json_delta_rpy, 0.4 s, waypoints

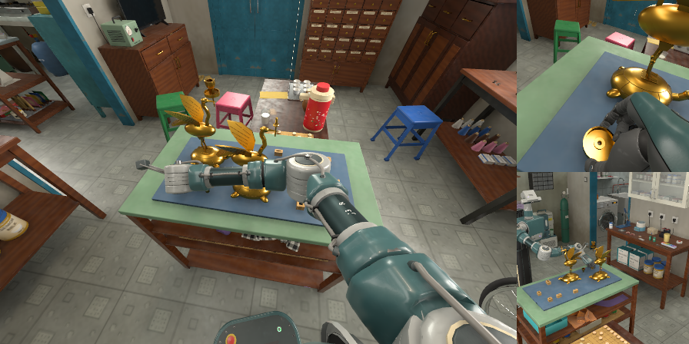R 591 193 39, 12 41 -90, 95 -30 -1, 27, tips 15 16 124, 15 74 125, 7 43 71, -10 40 63, -21 40 57. Base. Camera 131 -15 585, 64 -12 -76, -18 -98 0

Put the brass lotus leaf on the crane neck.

{"arm": {"position": {"x": -33.2, "y": -16.1, "z": 68.0}, "rotation": {"roll": 0.0, "pitch": -0.1, "yaw": 0.0}, "grip": 0.13, "thumb": {"thumb_x": 0.8, "thumb_y": 13.7, "thumb_z": -1.8}, "index": {"index_x": 1.3, "index_y": -12.9, "index_z": -2.4}, "middle": {"middle_x": 0.0, "middle_y": 0.1, "middle_z": -4.8}, "ring": {"ring_x": 0.1, "ring_y": -0.1, "ring_z": -4.5}, "little": {"little_x": 0.2, "little_y": 0.0, "little_z": -3.0}}, "base": {"forward": -0.1, "left": 0.1, "turn_left": 0.0}}
